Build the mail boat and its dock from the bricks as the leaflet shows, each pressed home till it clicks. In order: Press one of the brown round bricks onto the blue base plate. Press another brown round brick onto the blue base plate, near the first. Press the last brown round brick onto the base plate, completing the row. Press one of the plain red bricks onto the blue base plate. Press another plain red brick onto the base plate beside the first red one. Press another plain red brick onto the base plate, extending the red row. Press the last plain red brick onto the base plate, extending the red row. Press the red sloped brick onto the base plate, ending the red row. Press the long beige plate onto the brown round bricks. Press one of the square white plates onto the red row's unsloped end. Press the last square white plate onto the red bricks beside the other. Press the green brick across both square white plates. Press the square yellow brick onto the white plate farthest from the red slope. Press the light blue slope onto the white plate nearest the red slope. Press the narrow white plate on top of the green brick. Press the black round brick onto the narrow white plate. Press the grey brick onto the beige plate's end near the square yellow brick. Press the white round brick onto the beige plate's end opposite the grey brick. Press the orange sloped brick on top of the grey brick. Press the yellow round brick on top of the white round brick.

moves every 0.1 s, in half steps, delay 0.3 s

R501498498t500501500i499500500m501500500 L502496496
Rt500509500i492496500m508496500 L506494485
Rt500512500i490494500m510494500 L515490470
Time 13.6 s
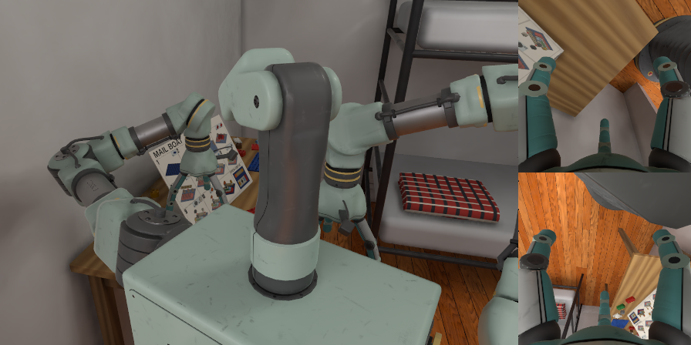C526 R536606389500600500417500555142t500418647i571541647m429541647e594523356 L466621459500600500583500445142t500582647i571459647m429459647e407584426

R500498496t500511500i491494500m509494500 L528484445
Rt500507499i491495499m509495499 L543476421
Rt500506500i491495500m509495500 L555470400
Rt500505500i491495500m509495500 L563468386e537492529
Rt500506500i490494500m510494500 L564468384e548484534
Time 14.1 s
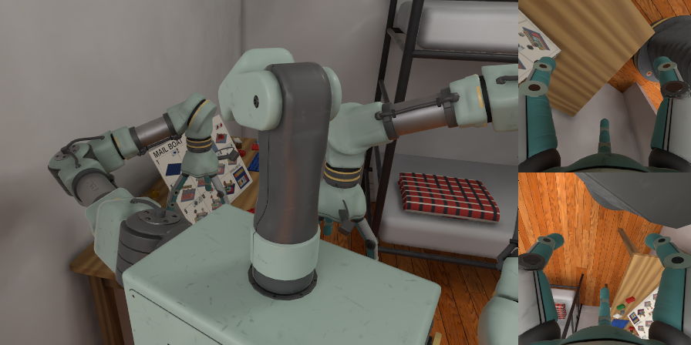C526 R536606389500600500417500555124t500430647i561535647m439535647e594523356 L467620455500600500583500445142t500582647i571459647m429459647e407584427

Rt500507500i490494500m510494500 L560470389e556482537
Rt500508500i490494500m510494500 L552472401e558482538
Rt500508500i490494500m510494500 L545476413e558488536
Rt500508500i491495500m509495500 L537480429e556492531
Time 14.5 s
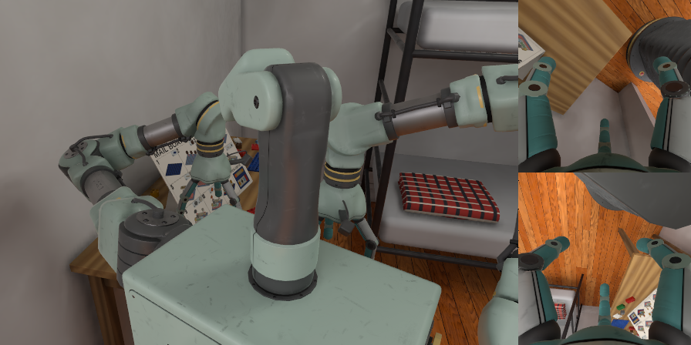C526 R536606389500600500417500555102t500438647i549529647m451529647e594523356 L476616439500600500583500445142t500582647i571459647m429459647e412583430

Rt500508500i496497500m504497500 L529484443e548492525
Rt500509500i497498500m503498500e501500503 L520488459e532492516
Rt500502500i496497499m504497499 L511492474500500500500
Rt500509498i485492496m515492496
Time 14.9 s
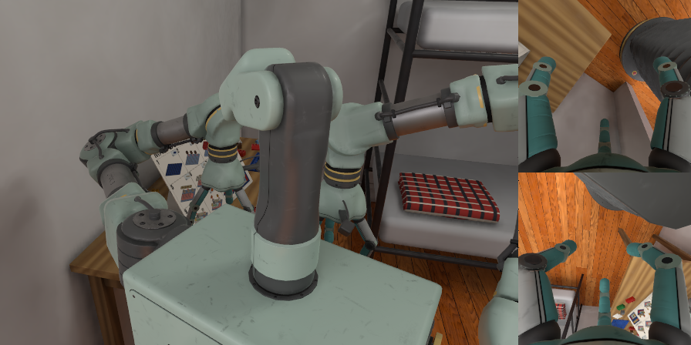C526 R536606389500600500417500555077t500448647i537522647m463522647e594523356 L484612425500600500583500445142t500582647i571459647m429459647e421581436

Rt500505500i500501500m500501500
Rt500504500i504503501m496503501
Rt500501501
hold
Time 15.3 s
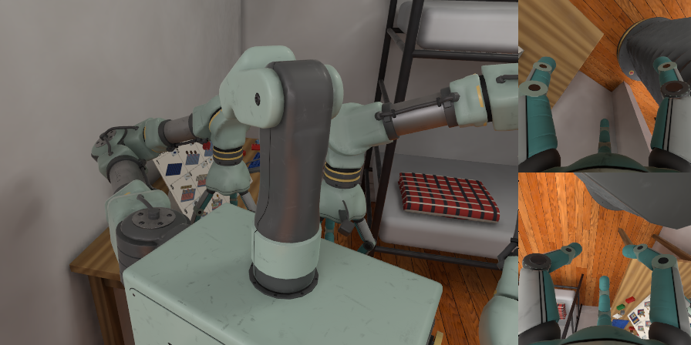C526 R536606389500600500417500555060t500456646i531517646m469517646e593523356 L487611420500600500583500445142t500582647i571459647m429459647e425580438

hold
R502496496 L502496496
R502496495 L502494495
hold
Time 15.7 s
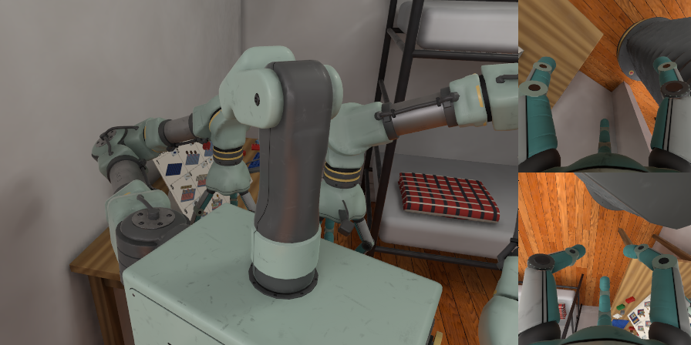C526 R536606389500600500417500555063t500460647i534520647m466520647e593523356 L487611420500600500583500445142t500582647i571459647m429459647e425579438

hold
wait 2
B501499501
B503497504
B506494508
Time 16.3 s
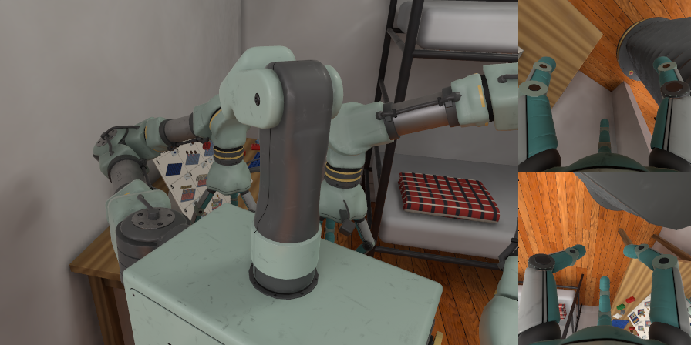C526 R536606389500600500417500555064t500460647i534520647m466520647e594523356 L487611420500600500583500445142t500582647i571459647m429459647e426579439

B509491513
B513488517
B516485522
B520481526
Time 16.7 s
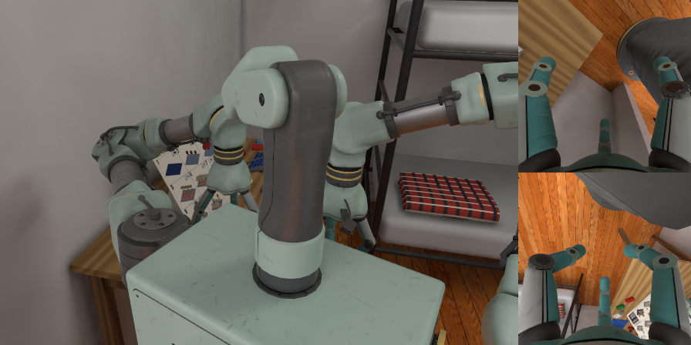C526 R537606390500600500416500554064t500460647i534520647m466520647e595523357 L487611420500600500584500446142t500582647i571459647m429459647e426579438

B523478530
B526475534
B529473539
B533470543
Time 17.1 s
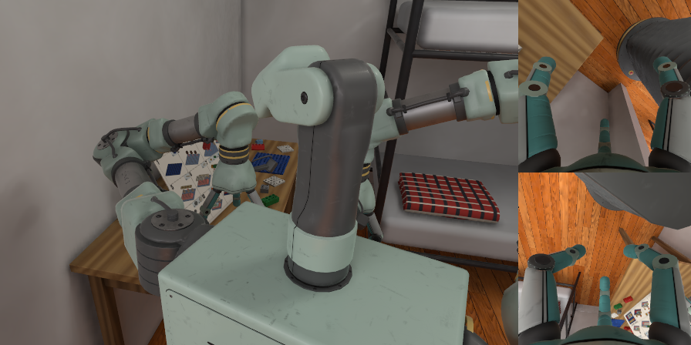C526 R542606394500600500413500549064t500460647i534520647m466520647e601523364 L490611421500600500587500452142t500582647i571459647m429459647e428579435

B536468547
B539466550
B541463554
B544461557
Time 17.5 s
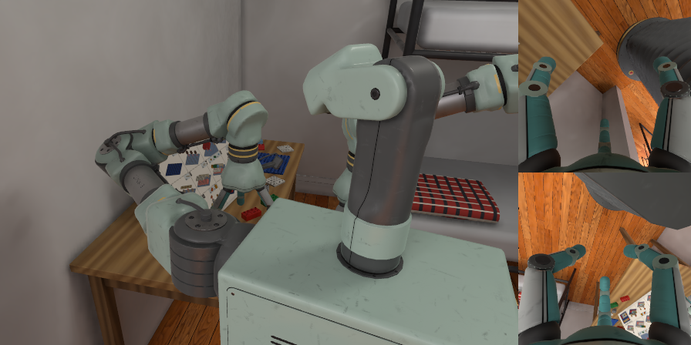C526 R549606402500600500408500539064t500460647i534520647m466520647e611523378 L495611423500600500592500461142t500582647i571459647m429459647e431579431

B546459560
B549457563
B551455566
B553453568
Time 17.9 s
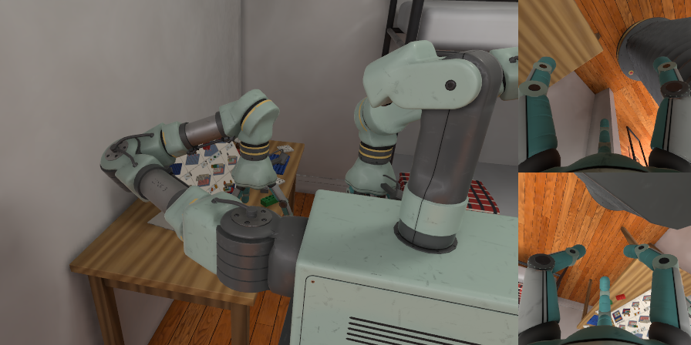C526 R558606414500600500403500524064t500460647i534520647m466520647e621523399 L500611426500600500597500476142t500582647i571459647m429459647e436579424

R502498499 B555452570
B556451572
B558450575
B559449576
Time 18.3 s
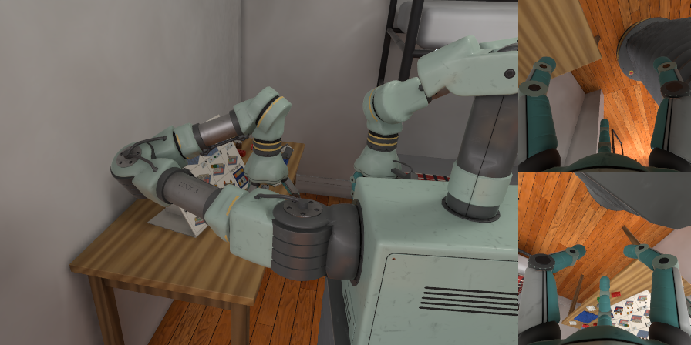C526 R565606430500600500400500506064t500460647i534520647m466520647e630523426 L507611432500600500600500494142t500582647i571459647m429459647e444579418

B561448577
B561448578
B562447579
B562447579
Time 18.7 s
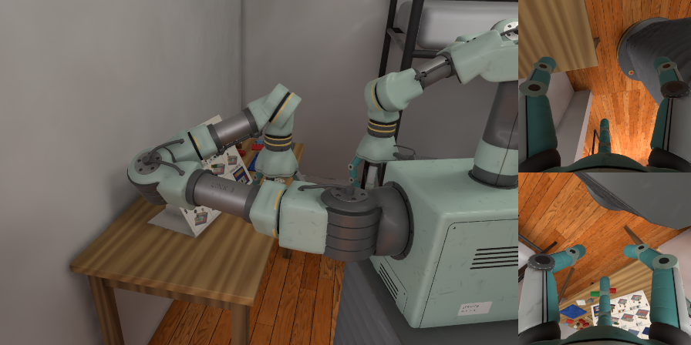C526 R570606449500600500401500485064t500460647i534520647m466520647e634523459 L513611439500600500599500515142t500582647i571459647m429459647e453579412

B562447579
B562447580
B562447580
B562447579
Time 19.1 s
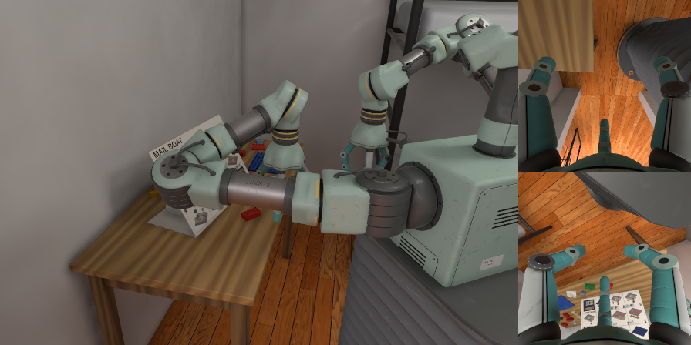C526 R571606470500600500407500464064t500460647i534520647m466520647e631523494 L517611448500600500593500537142t500582647i571459647m429459647e465579409

B561448577
B560448576
B559449575
B558450574
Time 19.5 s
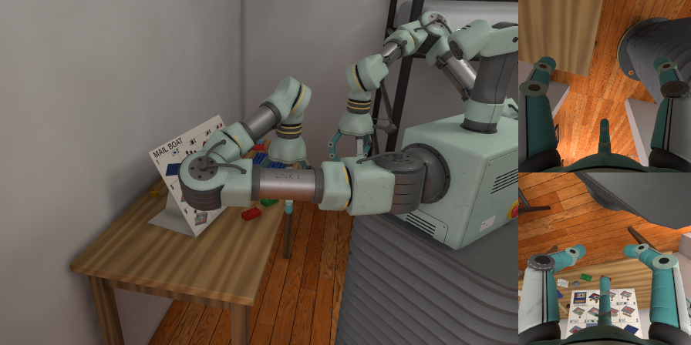C526 R566606491500600500417500444064t500460647i534520647m466520647e620523528 L519611457500600500583500556142t500582647i571459647m429459647e477579407

B556452572
B554453570
B552454568
B551456565
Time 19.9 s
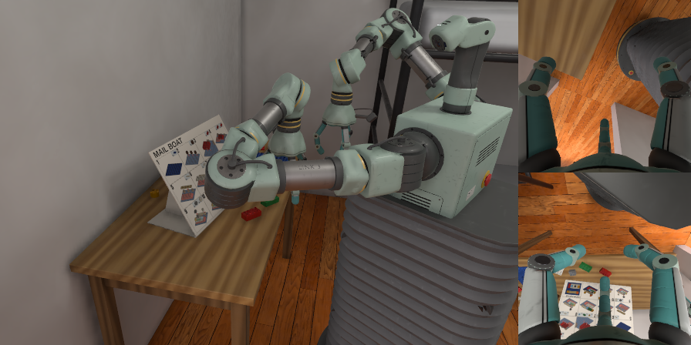C526 R558606510500600500431500428064t500460647i534520647m466520647e603523557 L519611467500600500569500572142t500582647i571459647m429459647e489579409

B548458562
B546459559
B543461556
B541464553
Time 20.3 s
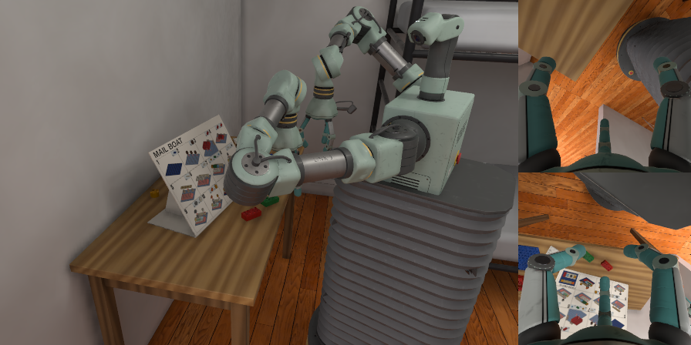C526 R548606524500600500446500416064t500460647i534520647m466520647e583523579 L518611475500600500554500584142t500582647i571459647m429459647e498579413

B537466549
B534468546
B531471542
B529474538
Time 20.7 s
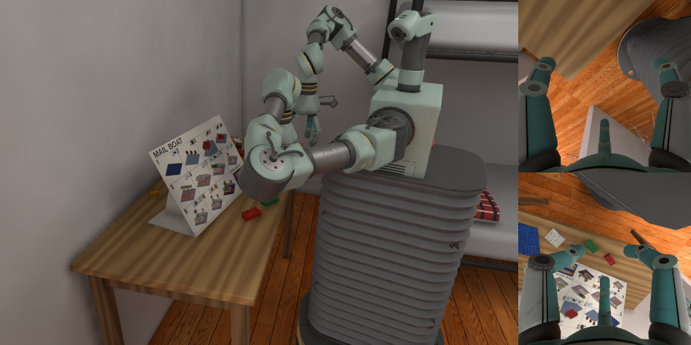C526 R537606535500600500459500409064t500460647i534520647m466520647e563523595 L515611481500600500541500591142t500582647i571459647m429459647e506579417

B526477533
B522479529
B518482525
B515485521
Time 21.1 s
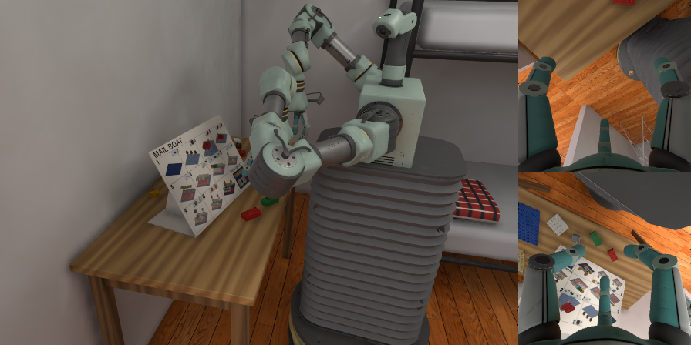C526 R529606542500600500470500405064t500460647i534520647m466520647e546523605 L513611485500600500530500595142t500582647i571459647m429459647e511579421

B512489516
B509492511
B505495507
hold
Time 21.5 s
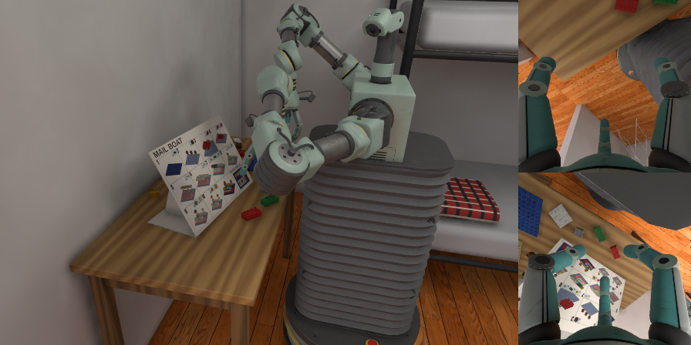C526 R523606545500600500476500403064t500460647i534520647m466520647e536523609 L511611488500600500523500597142t500582647i571459647m429459647e514579424

hold
hold
hold
hold
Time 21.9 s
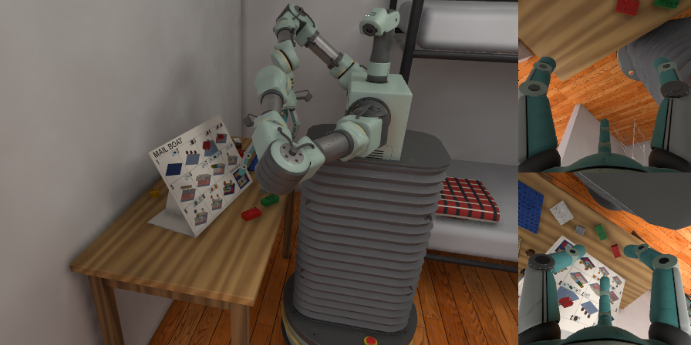C526 R522606546500600500478500402064t500460647i534520647m466520647e532523611 L511611488500600500522500598142t500582647i571459647m429459647e515579425

R499480513t500502500i499499500m501499500
R497462528t500505500i496497500m504497500
R492452562t500505500
R485456598t500505500i496497500m504497500
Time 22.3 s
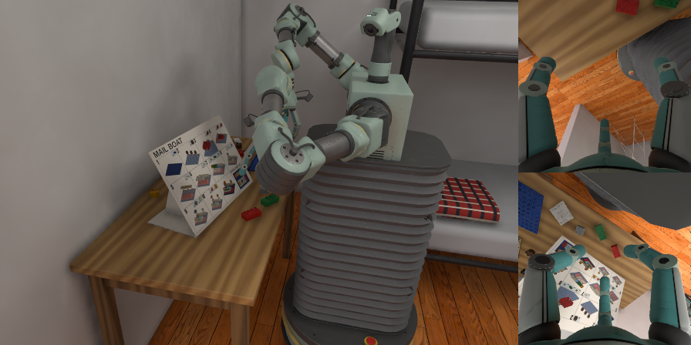C526 R522606546500600500478500402063t500460647i534520647m466520647e532523611 L511611488500600500522500598142t500582647i571459647m429459647e515579425

R477470635t500505500i496498500m504498500
R472482660500498500500t500503499i497498499m503498499
R467494673t500510497i488493496m512493496
R467500676t500503499i497499499m503499499
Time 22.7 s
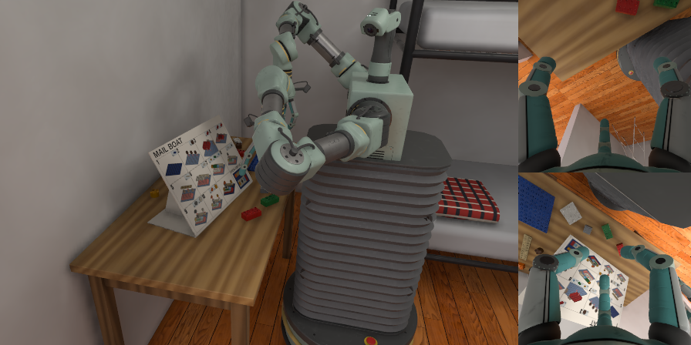C526 R520599555500600500478500402052t500467647i530517647m470517647e536521619 L511611488500600500522500598142t500582647i571459647m429459647e515579425

R458514671t500506499i492496498m508496498
R445530662t500496502i504503502m496503502
R425558639
R408582617t500495501
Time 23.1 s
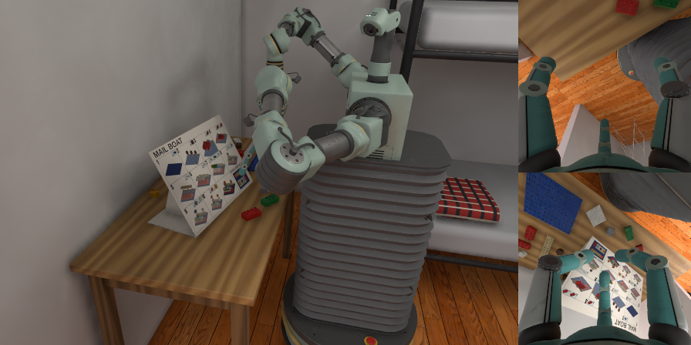C526 R514598582500600499479499402037t500473645i523513645m477513645e543526642 L511611489500600500522500598142t500582647i571459647m429459647e515579425

R393604591501498501500
R389616573
R386622562501498501500
R386622556
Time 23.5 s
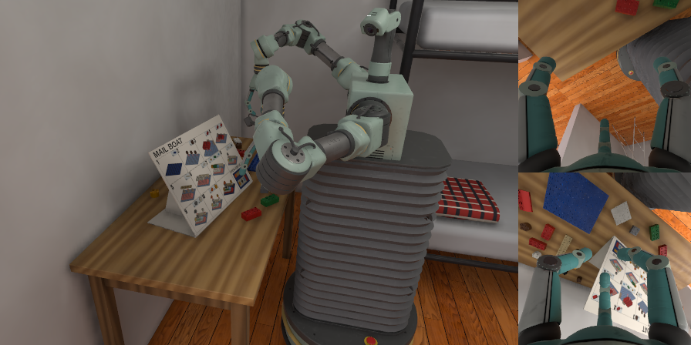C526 R502607603501600499479499402044t500470647i526515646m474515646e547539657 L511611489500600500522500598142t500582647i571459647m429459647e515579425

R387618552
R393614549
R404606543
R418598537
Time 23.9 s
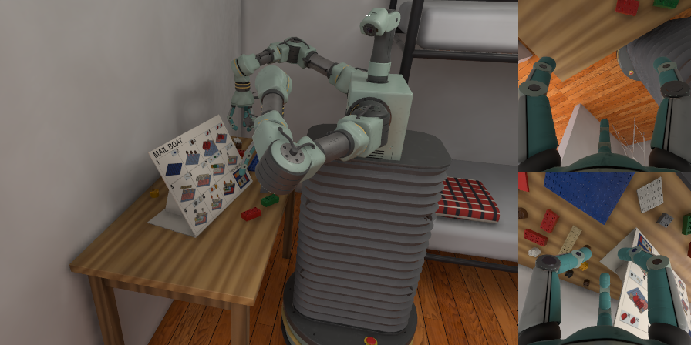C526 R484627614501600500480500402045t500469646i526516646m474516646e539555658 L511611489500600500522500598142t500582647i571459647m429459647e515579425

R437584527500498503500
R453572519
R470558510
R483544506
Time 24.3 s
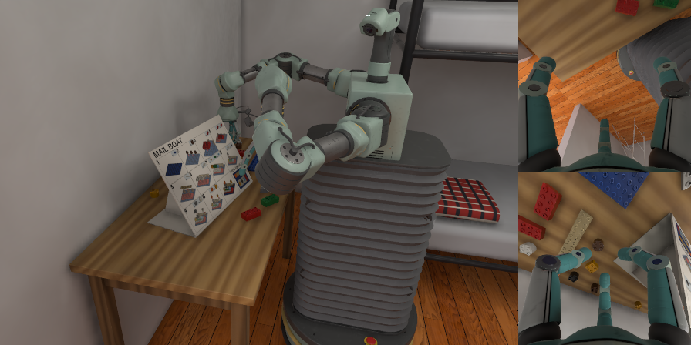C526 R469644621501600500480500402045t500469646i526516646m474516646e531570654 L511611489500600500522500598142t500582647i571459647m429459647e515579425

R492526503
hold
R500502500
hold
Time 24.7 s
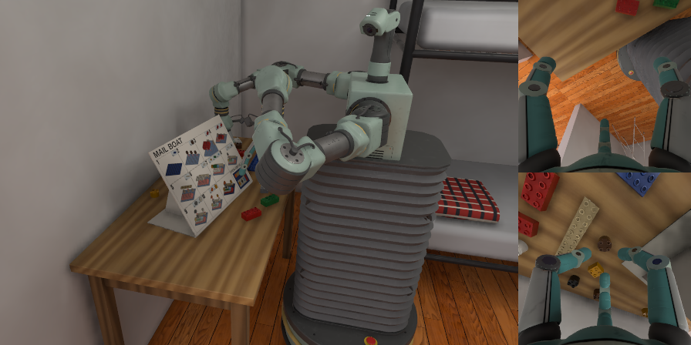C526 R464653623501600500481500402045t500469646i526516646m474516646e528578650 L511611489500600500522500598142t500582647i571459647m429459647e515579425

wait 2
R504516499
R506534497e494516492
R508554497e493530490
R507562499501500501500
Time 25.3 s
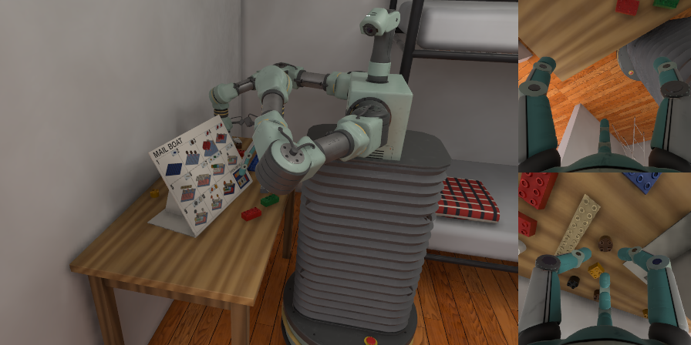C526 R464654623500600500481500402045t500469646i526516646m474516646e527580650 L511611488500600500522500598142t500582647i571459647m429459647e515579425

R506560500
R503554500
R501542501
R501530501
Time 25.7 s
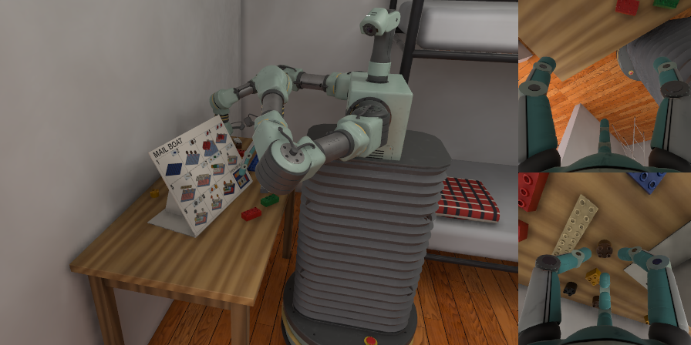C526 R464661623500600500481500402045t500469646i526516646m474516646e527583649 L511611488500600500522500598142t500582647i571459647m429459647e515579425

R503518500
hold
hold
Rt500504500i497498500m503498500
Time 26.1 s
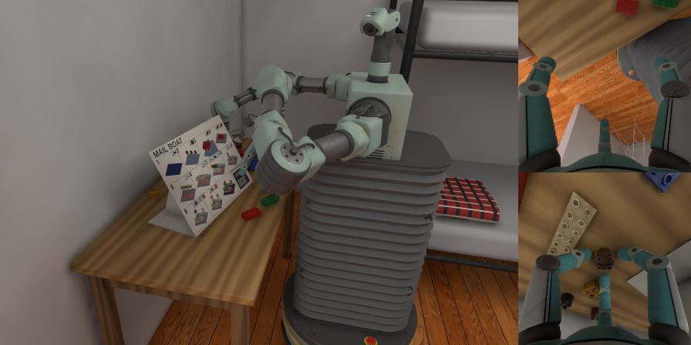C526 R464669623500600500481500402045t500469646i526516646m474516646e527588648 L511611489500600500522500598142t500582647i571459647m429459647e515579425

Rt500511500i491494500m509494500
Rt500511500i490494500m510494500
Rt500511500i490494500m510494500
Rt500505498i493496497m507496497
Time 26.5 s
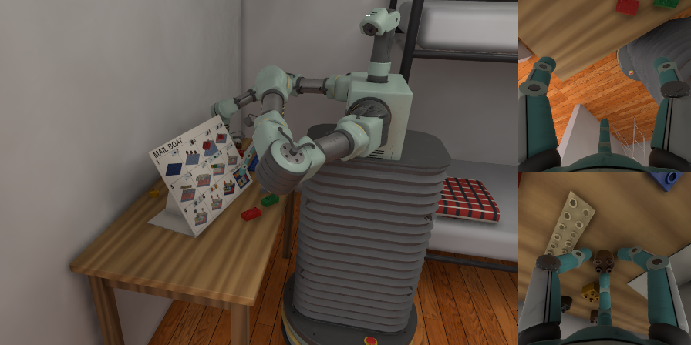C526 R464670622500600500481500402044t500470646i526515646m474515646e527589648 L511611489500600500522500598142t500582647i571459647m429459647e515579425

Rt500514493i482490489m518490489
Rt500521487i473484480m527484480
Rt500521488
Rm526485482
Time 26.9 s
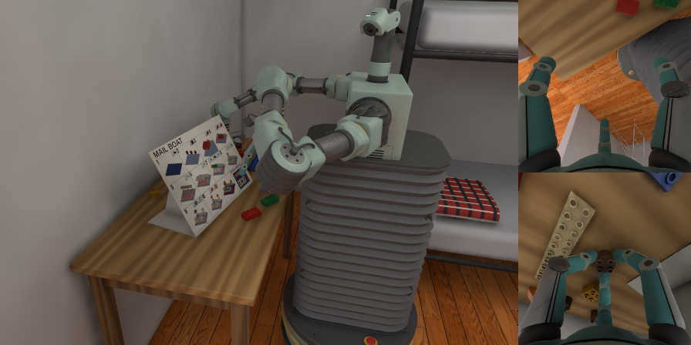C526 R464670623500600500481500402028t500479648i519511648m481511648e527589648 L511611488500600500522500598142t500582647i571459647m429459647e515579425

Ri474485483m526486483
hold
hold
R504474501
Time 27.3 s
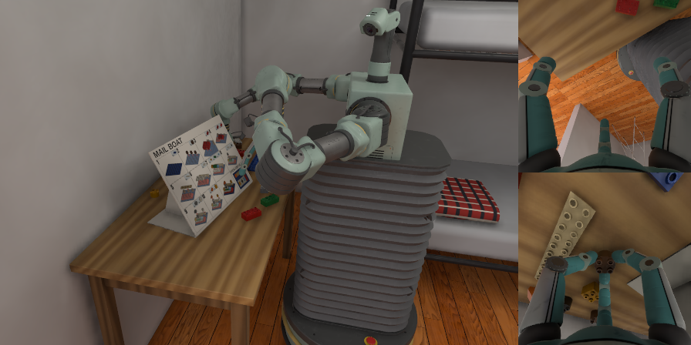C526 R464671623500600500481500402025t500480646i518510646m482510646e527589648 L511611489500600500522500598142t500582647i571459647m429459647e515579425

R510452501500504500500
R538434498500516500500
R575432495500534500500
R613448491500550500500
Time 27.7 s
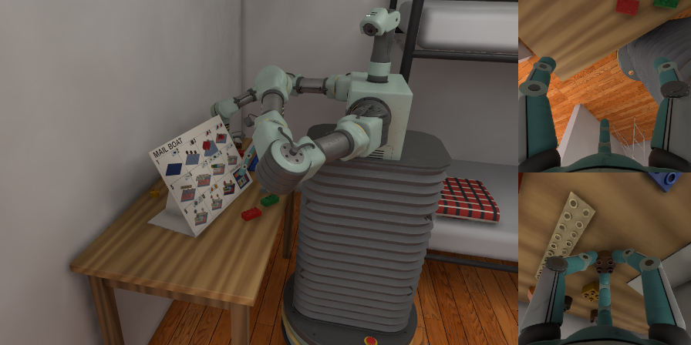C526 R465669623500600500481500402025t500480646i518510646m482510646e527588648 L511611489500600500522500598142t500582647i571459647m429459647e515579425

R636466490500560500500
R640488489499562499500e558458560
R629504489499558499500e551468548
R607518491500548497500e537484534
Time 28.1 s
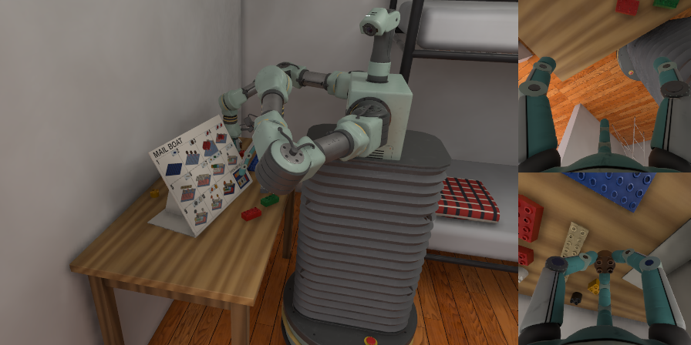C526 R475660622499600501464501407025t500480646i518510646m482510646e532580655 L511611488500600500522500598142t500582647i571459647m429459647e515579425

R585528491500538497500
R558530495500526497500
R534530497
R517524500
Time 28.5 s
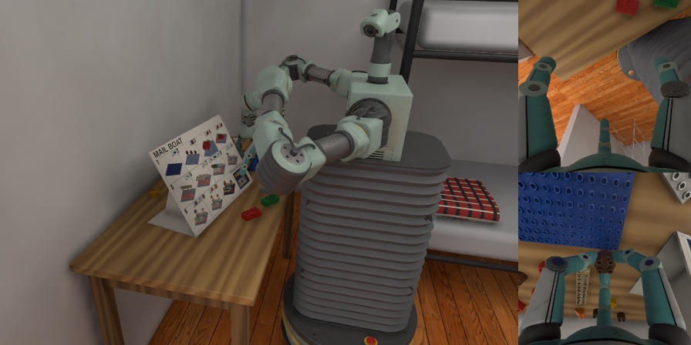C526 R495661620500600501438501422025t500480646i518510646m482510646e541574664 L511611489500600500522500598142t500582647i571459647m429459647e515580425

hold
R503506500
R503502500
hold
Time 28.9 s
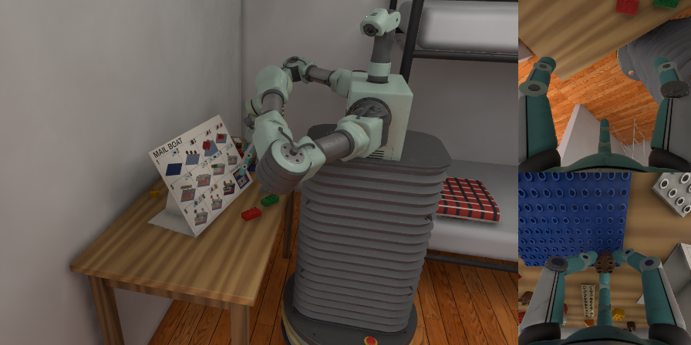C526 R500665620501600501431501427025t500480646i518510646m482510646e542576666 L511611489500600500522500598142t500582647i571459647m429459647e515579425

hold
hold
hold
hold
hold
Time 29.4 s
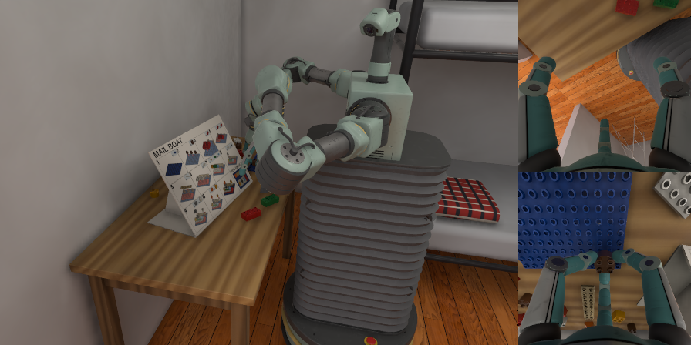C526 R500666620501600501431501427025t500480646i518510646m482510646e542576666 L511611489500600500522500598142t500582647i571459647m429459647e515579425

Ri473486483m525485484
R501496499
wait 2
R500504500500502500500
R500510503
R500514503
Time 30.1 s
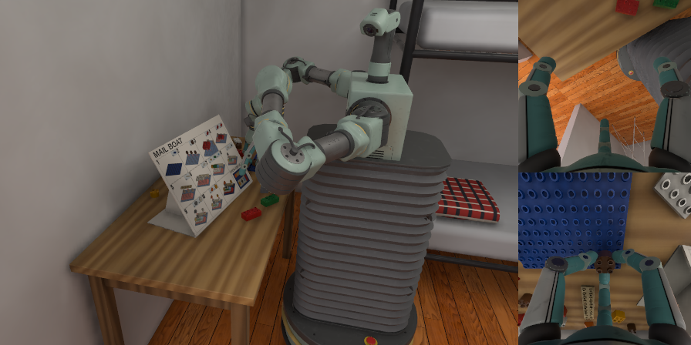C526 R500666619501600501431501427025t500480646i518510646m482510646e542576666 L511611489500600500522500598142t500582647i571459647m429459647e515579425

R501512501
R501508501
hold
hold
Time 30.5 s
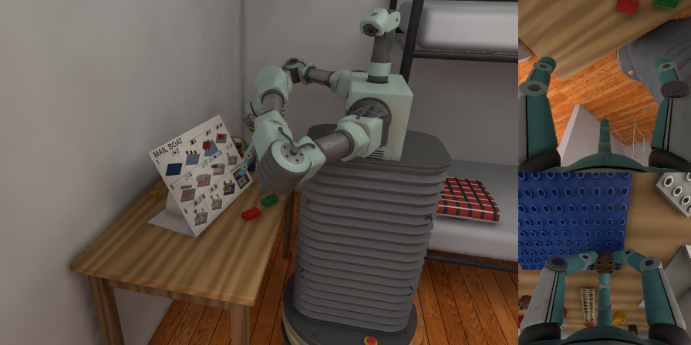C526 R500668620501600501431501428025t500480646i518510646m482510646e542577666 L511611489500600500522500598142t500582647i571459647m429459647e515579425

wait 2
R504506501
R504514501
R506520503
R506522503
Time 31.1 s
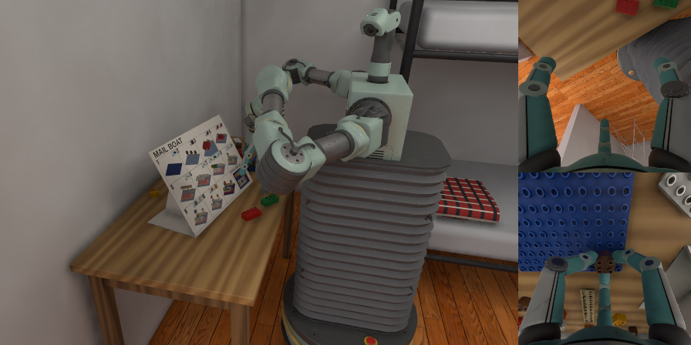C526 R500668620501600501431501428025t500480646i518510646m482510646e542578666 L511611489500600500522500598142t500582647i571459647m429459647e515579425

R506520503
Ri474485483m526485483
hold
hold
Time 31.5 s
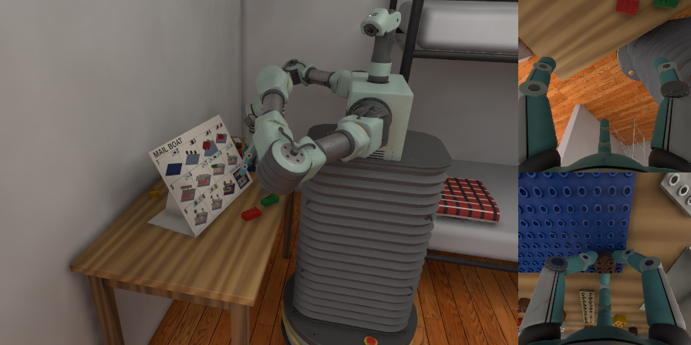C526 R500669620500600501431501428025t500480645i518510646m482510646e542579666 L511611488500600500522500598142t500582647i571459647m429459647e515579425

R507522504
R507524507
hold
R507524507
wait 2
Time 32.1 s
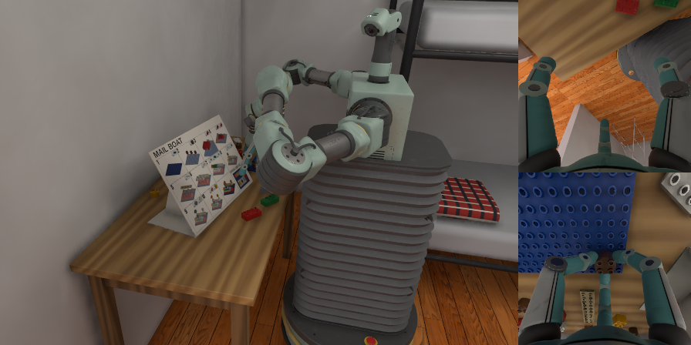C526 R500669620500600501431501428025t500480645i518511645m482511645e542579666 L511611488500600500522500598142t500582647i571459647m429459647e515579425

R504512501
R501500499t500515493i479488488m520488488
R501496499t500505498i492496497m507496497
R501496499499500499500t500499500i500501500m500501500
R501496499t500499500i501501500m499501500
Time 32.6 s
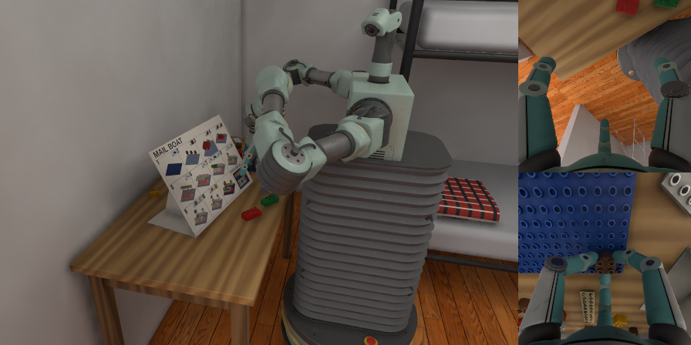C526 R500670620500600501431501428025t500481645i518511645m482511645e542579666 L511611488500600500522500598142t500582647i571459647m429459647e515579425

Rt500498499i502502500m498502500
Rt500497499i503502500m497502500
Rt500494501i505503501m494503501
Rm493503501
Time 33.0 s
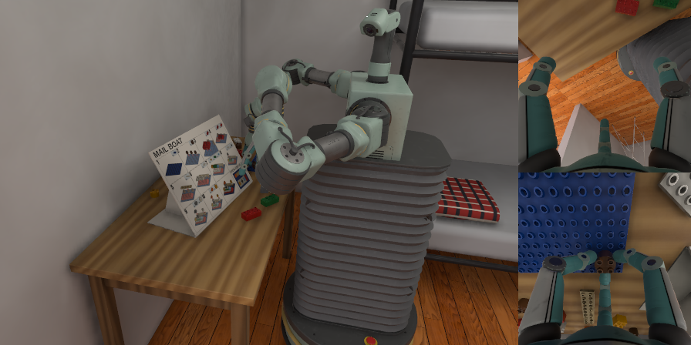C526 R500669620501600501431501428029t500478645i520511645m481512646e542579666 L511611489500600500522500598142t500582647i571459647m429459647e515579425

R501496501i504502501m493503501
R501494501t500498501m494503501
R501490501i503501501m498501501
R503488500m501500500
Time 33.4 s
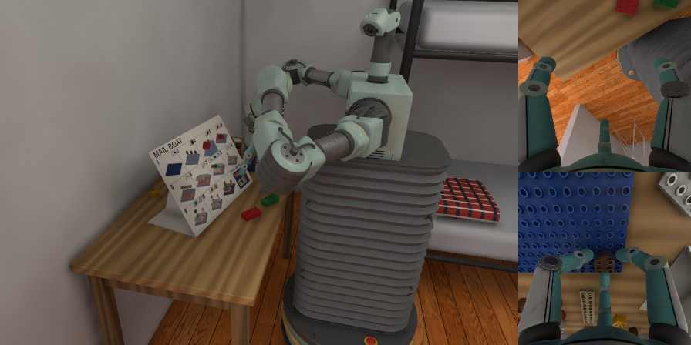C526 R500669619501600500431501428040t500472646i524514646m476514646e542579666 L511611489500600500522500598142t500582647i571459647m429459647e515579425

R503486500i500501500m502499500
Ri499500500
hold
hold
